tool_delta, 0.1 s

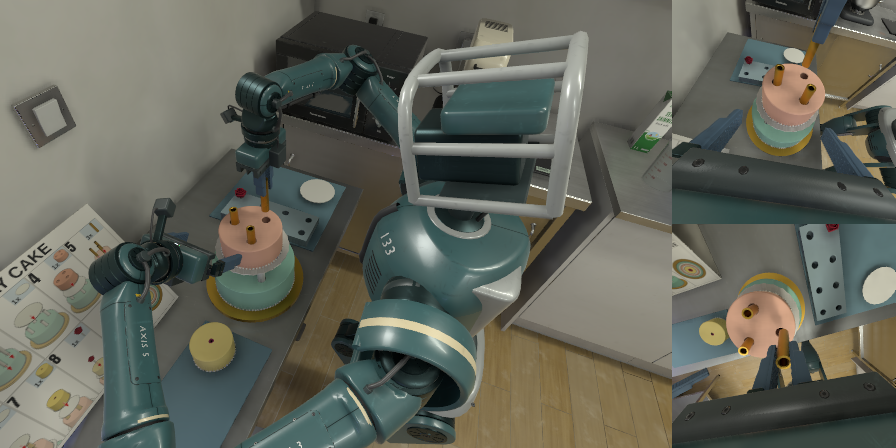R -99 517 580, 0 100 2, 39 -2 92, 16. L -188 562 439, 28 64 72, 93 1 -37, 110. Base. Camera 1642, 8 73 68, 99 -10 0

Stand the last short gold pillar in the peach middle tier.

R494492509501500500484 L500500500 B500500500
